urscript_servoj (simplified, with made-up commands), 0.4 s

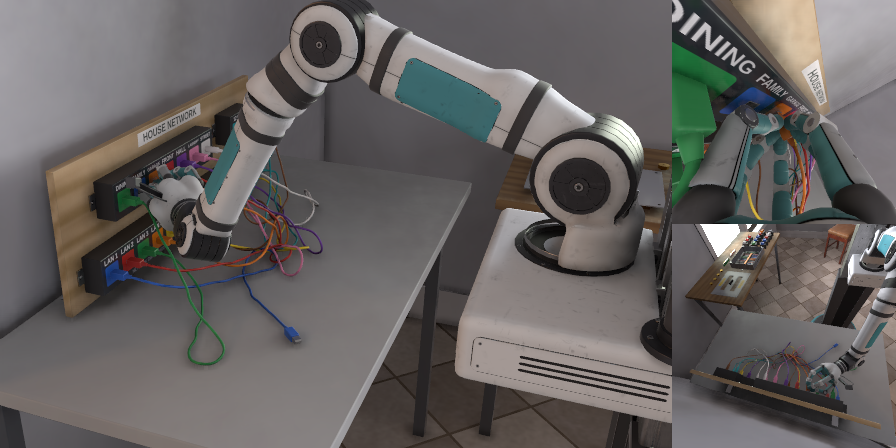R joints 6 64 88 44 -69 70, 790 -239 182, 69 -72 1, -72 -69 2, 12, tips 0 -14 143, 11 -3 146, 12 7 143, -11 7 143, -11 -2 145. Torso joints 731. Base. Camera 72 907 707, 29 -86 -41, -94 -33 3
servoj([0.1042, 1.1119, 1.5383, 0.7623, -1.2083, 1.2247])
rq_move(236)
set_thumb([0.000, -0.014, 0.143])
set_index([0.011, -0.003, 0.146])
set_middle([0.012, 0.007, 0.143])
set_ring([-0.011, 0.007, 0.143])
set_little([-0.011, -0.002, 0.145])
set_torso([0.731])
set_base([0.000, 0.000, 0.0000])

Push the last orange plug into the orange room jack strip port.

servoj([0.0976, 1.1178, 1.5232, 0.7890, -1.2091, 1.2082])
rq_move(249)
set_thumb([0.000, -0.003, 0.135])
set_index([-0.011, 0.003, 0.128])
set_middle([-0.002, -0.006, 0.130])
set_ring([0.003, -0.006, 0.130])
set_little([0.010, 0.003, 0.128])
set_base([0.000, 0.000, 0.0001])
